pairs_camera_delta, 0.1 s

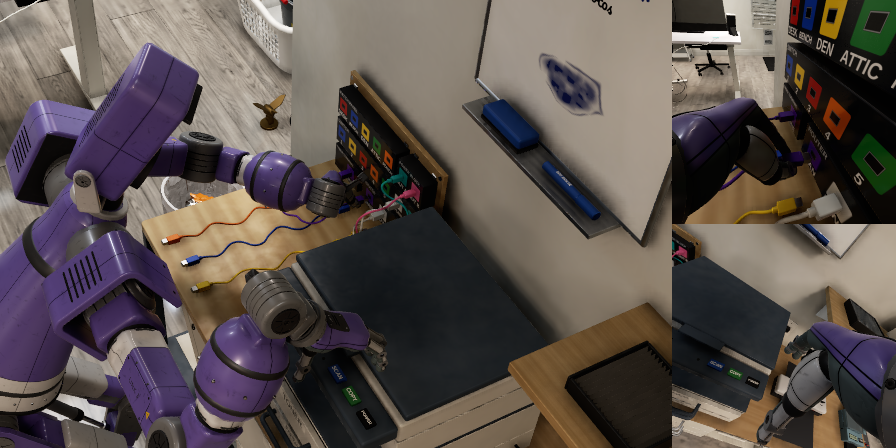R 0 207 1510, -5 70 71, 92 -24 30, 96, tips 15 -12 123, 21 106 124, 4 106 125, -13 107 122. L 38 -56 2297, 50 38 78, 47 64 -61, 4, tips 15 -32 125, 16 -57 126, 7 -45 62, -10 -44 55. Base. Camera 1675, 4 -70 -71

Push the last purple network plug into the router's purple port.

R: position x=+0 y=+0 z=+0 | L: position x=+6 y=-1 z=+2 rotation rx=+0.0 ry=+0.1 rz=+0.0 grip=-4 thumb thumb_x=+3 thumb_y=-15 thumb_z=-5 index index_x=+2 index_y=+15 index_z=-6 middle middle_x=+0 middle_y=+0 middle_z=+0 ring ring_x=+0 ring_y=+0 ring_z=+0
